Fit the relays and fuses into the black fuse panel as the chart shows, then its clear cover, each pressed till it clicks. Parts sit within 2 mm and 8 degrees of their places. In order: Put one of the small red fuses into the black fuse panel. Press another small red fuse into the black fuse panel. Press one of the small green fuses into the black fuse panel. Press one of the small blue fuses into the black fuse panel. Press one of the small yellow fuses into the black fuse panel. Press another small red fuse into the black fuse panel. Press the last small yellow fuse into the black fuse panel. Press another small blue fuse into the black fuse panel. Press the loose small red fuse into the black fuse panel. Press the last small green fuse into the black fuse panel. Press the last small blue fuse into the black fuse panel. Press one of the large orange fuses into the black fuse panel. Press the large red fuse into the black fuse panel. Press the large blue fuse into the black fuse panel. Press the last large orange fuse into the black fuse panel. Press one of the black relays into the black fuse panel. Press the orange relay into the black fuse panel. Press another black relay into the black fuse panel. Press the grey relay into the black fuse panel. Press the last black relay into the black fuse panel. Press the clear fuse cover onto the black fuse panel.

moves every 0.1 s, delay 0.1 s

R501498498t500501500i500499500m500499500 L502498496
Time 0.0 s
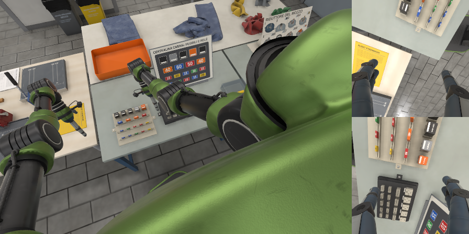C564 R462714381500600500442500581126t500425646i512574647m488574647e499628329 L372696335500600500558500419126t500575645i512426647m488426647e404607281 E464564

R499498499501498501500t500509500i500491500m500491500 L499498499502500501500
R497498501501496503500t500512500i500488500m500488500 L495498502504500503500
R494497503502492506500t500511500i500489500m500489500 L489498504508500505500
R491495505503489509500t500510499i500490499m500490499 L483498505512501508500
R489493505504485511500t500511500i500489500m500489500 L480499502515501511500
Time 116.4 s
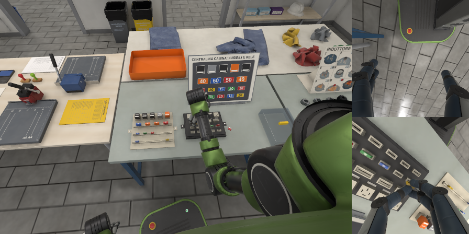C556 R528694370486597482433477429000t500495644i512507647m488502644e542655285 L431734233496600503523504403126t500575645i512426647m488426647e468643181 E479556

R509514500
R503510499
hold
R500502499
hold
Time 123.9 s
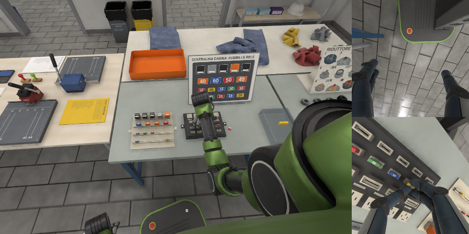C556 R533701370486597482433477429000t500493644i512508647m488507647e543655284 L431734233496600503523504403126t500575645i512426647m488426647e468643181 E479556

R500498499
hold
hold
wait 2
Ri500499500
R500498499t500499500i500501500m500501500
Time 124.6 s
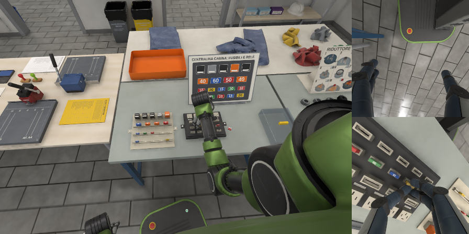C556 R533701370486597482433477429000t500493645i512508647m488507647e543655284 L431734233496600503523504403126t500575645i512426647m488426647e468643181 E479556

Rt500498500i500502500m500503500
Rt500496500i500504500m500504500
Rt500495500i500505500m500505500
Rt500493500i500506499m500505500
Ri500503499m500504500
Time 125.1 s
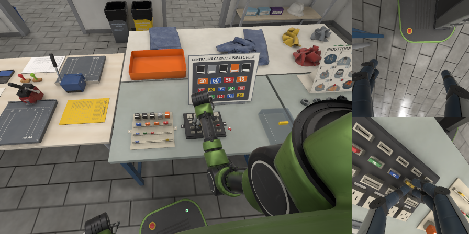C556 R533701370486597482433477429005t500489645i512512647m488511647e543655284 L431734233496600503523504403126t500575645i512426647m488426647e468643181 E479556

Rt500497500
hold
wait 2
R500498499501499500500
R500496499505498500500
R499494498510497500500
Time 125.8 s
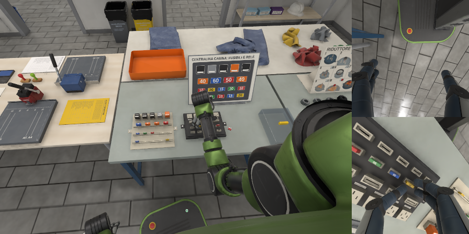C556 R533700370486597482433478429013t500485645i512515646m488514647e543655284 L431734233496600503523504403126t500575645i512426647m488426647e468643181 E479556

hold
R500496498506498500500
R500497499
R500498500501500500500
hold
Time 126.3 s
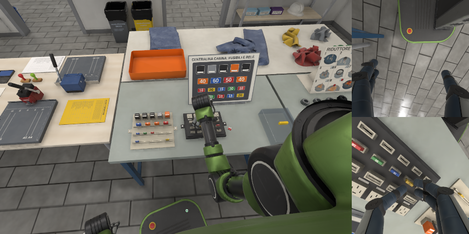C556 R533699370487599490435484425013t500485645i512515646m488514647e543656279 L431734233496600503523504403126t500575645i512426647m488426647e468643181 E479556

hold
hold
Rt500504500i500497500m500496500
Ri500496500m500495500
Rt500504500i500496500m500495500
Rt500504500i500496500m500495500
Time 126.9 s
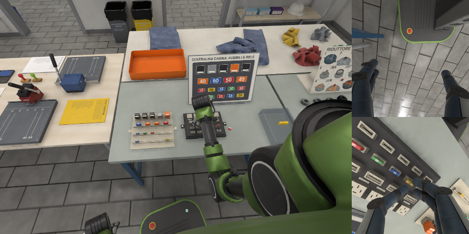C556 R533699370487599491435484426007t500488645i512512646m488511647e543656279 L431734233496600503523504403126t500575645i512426647m488426647e468643181 E479556

Rt500504500i500496500m500495500
Rt500504500i500496500m500495500
R500500499t500504500i500495500
R500502499t500501500i500498500m500499500
R500504499t500507497i500495498m500494497
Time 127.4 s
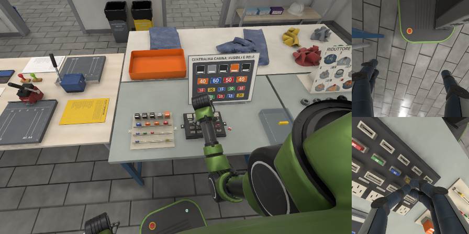C556 R533699370487599491435484426000t500493645i512507646m488505647e543656279 L431734233496600503523504403126t500575645i512426647m488426647e468643181 E479556

R500505499t500515492i500489495m500487494
R500506499t500510495i500493497m500491496
R500507498t500504499i500497499m500496499
R500509498t500502499
R500510498t500502500i500497499m500497499
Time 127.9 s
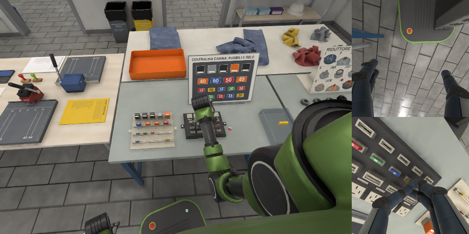C556 R533700371487599491435485426000t500496644i512506646m488503646e544656279 L431734234496600503523504403126t500575645i512426647m488426647e468643181 E479556

R501510498
hold
hold
hold
R500504498t500501500i500498500m500498499
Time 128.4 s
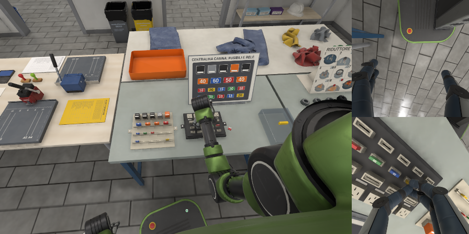C556 R533701371487599491435485426000t500497644i512506645m488503646e544656279 L431734234496600503523504403126t500575645i512426647m488426647e468643181 E479556

R500501498t500495501i500502501m500503500
R500500498t500490501i500507501m500509500
R500498499t500489501i500508501m500510500
R500494499t500489502i500509501
R500488499t500494501i500504500
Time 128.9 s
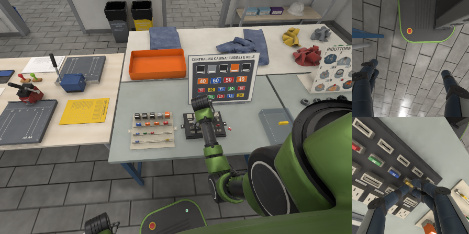C556 R532701370487599490435484426007t500487645i512512646m488511646e544656278 L431734233496600503523504403126t500575645i512426647m488426647e468643181 E479556

R498483499t500498500
R494481498
R483483497t500501500
R470488496
R455493494
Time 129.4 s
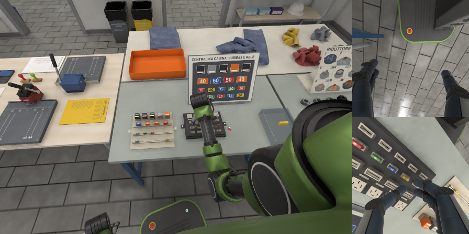C556 R529695370487599491435484426013t500484645i512515646m488514646e543656279 L431734233496600503523504403126t500575645i512426647m488426647e468643181 E479556

R445497493
R437499492
R433499492
R431499492
R431500491
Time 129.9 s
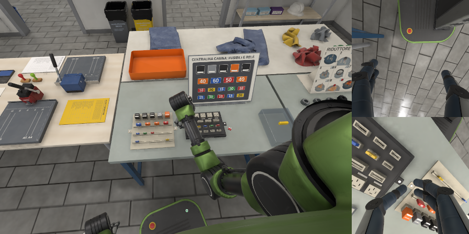C556 R506694367487599491435485426013t500484646i512515646m488514646e538655283 L431734233496600503523504403126t500575645i512426647m488426647e468643181 E479556

R431499491
R431499491
R432500491
R435504491
R448514493
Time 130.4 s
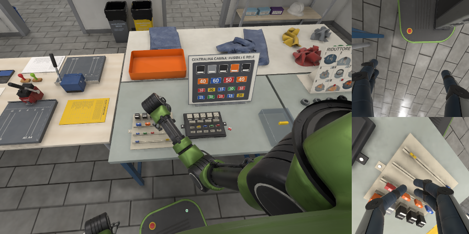C556 R478694364488599491435485426013t500484646i512515646m488514646e527651289 L431734233496600503523504403126t500575645i512426647m488426647e468643181 E479556

R463524495
R480529497
R491527498
R498520499
R501512499
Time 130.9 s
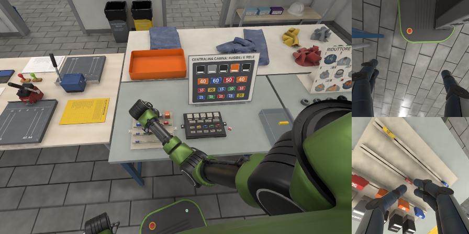C556 R465703363487599490435484426013t500484646i512515646m488514646e519648292 L431734233496600503523504403126t500575645i512426647m488426647e469643181 E479556

R501506499
hold
hold
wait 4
R502499499
hold
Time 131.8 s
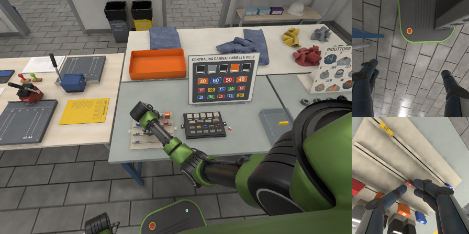C556 R465706363487599491435484426013t500484646i512515646m488514646e520648292 L431734233496600503523504403126t500575645i512426647m488426647e469643181 E479556

hold
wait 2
Rt500505500i500496500m500495500
hold
Rt500505500i500496500m500495500
Rt500505500i500495500m500495500
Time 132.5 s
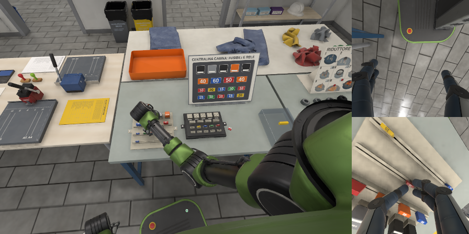C556 R465706363487599491435484426006t500488646i512512646m488510647e520648292 L431734233496600503523504403126t500575645i512426647m488426647e469643181 E479556

Rt500505500m500495500
Rt500505500i500495500m500495500
R500497499t500501500i500499500m500499500
R500493499t500506497i500495498m500496498
R501485499t500512493i500490495m500493496
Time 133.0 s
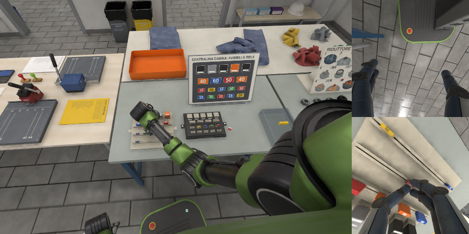C556 R465705363487599491435484426000t500492646i512509647m488505647e520648292 L431734233496600503523504403126t500575645i512426647m488426647e469643181 E479556

R502477499t500515492i500487494m500490495
R509472500t500513493
R522471502499500500500t500513494i500487494m500492496
R537476504498501500500i500486494
R552485506497501500500
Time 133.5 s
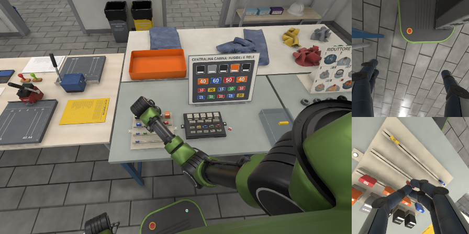C556 R469696363487599490435484426000t500495644i512508647m488502645e521649291 L431734233496600503523504403126t500575645i512426647m488426647e469643181 E479556

R561494507496501500500t500512494
R566498508497501500500
R567499507497501500500
R567499507497501500500
R566499507
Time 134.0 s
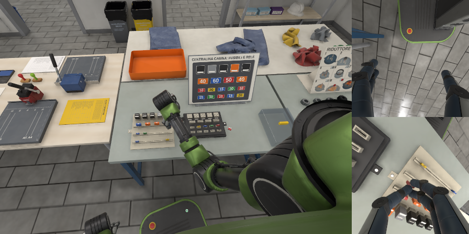C556 R494694366486598486434480428000t500495644i512508647m488502645e531652288 L431734233496600503523504403126t500575645i512426647m488426647e468643181 E479556

R565500507497501500500
R561501507
R554504506497501499500
R542508505498501499500
R527514502
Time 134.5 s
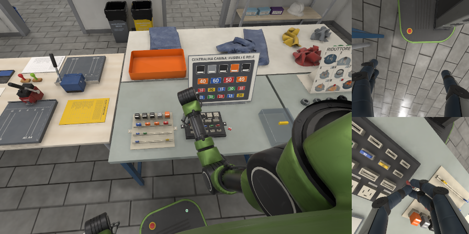C556 R519694369486597482433477429000t500495644i512508647m488502645e539654286 L431734233496600503523504403126t500575645i512426647m488426647e468643181 E479556

R514516500
R506513499
R502508499
hold
Ri500485493
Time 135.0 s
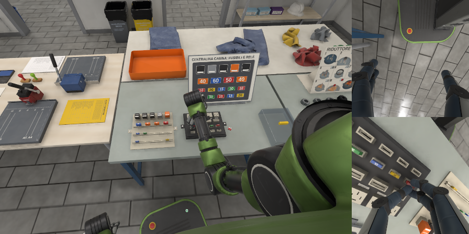C556 R524699370486597481433477430000t500495644i512508647m488502645e541654285 L431734233496600503523504403126t500575645i512426647m488426647e468643181 E479556

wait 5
R499499499
hold
hold
hold
R500500500501499500500t500514493i500482491m500490495
R500500500501498499500t500522487i500476487m500484491
